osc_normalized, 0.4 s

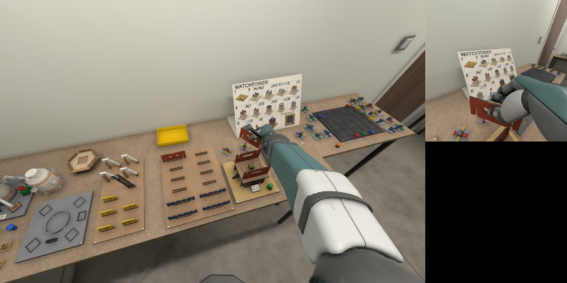R 103 722 203, -41 42 -81, 69 72 2, 0, tips 16 41 123, 24 53 125, 7 53 125. Base. Head 91 50. Camera -61 249 732, -1 64 -77, 100 1 0

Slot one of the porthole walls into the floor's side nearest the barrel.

[0.000, 0.000, 0.000, 0.000, 0.000, 0.000, 1.00, 0.000, 0.000, 0.000, 0.000, 0.000, 0.000, 0.000, 0.000, 0.000, -0.763, 0.073, -0.314, 0.000, 0.000]
